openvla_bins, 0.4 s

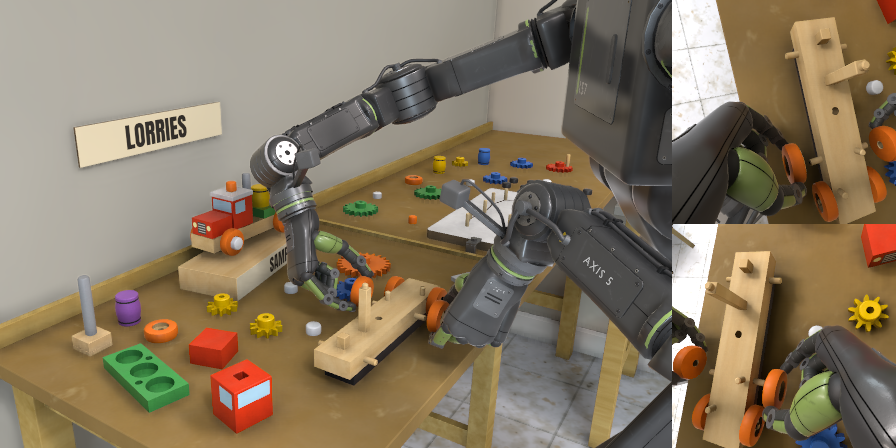R 29 94 915, 81 55 19, -45 80 -40, 26, tips 15 19 124, 15 74 125, 6 45 63, -10 42 56, -22 42 51. L 143 126 834, -18 29 94, 41 -85 34, 25, tips 16 -18 125, 16 -73 125, 6 -45 63, -10 -43 56, -22 -42 51. Base. Camera 1244, 1 -94 -34

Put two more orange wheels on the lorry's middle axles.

129 134 128 128 128 126 28 128 128 128 128 128 128 128 128 128 128 128 128 128 128 128 128 130 138 132 121 127 27 128 128 128 128 128 128 128 128 128 128 128 128 128 128 128 128 128 128
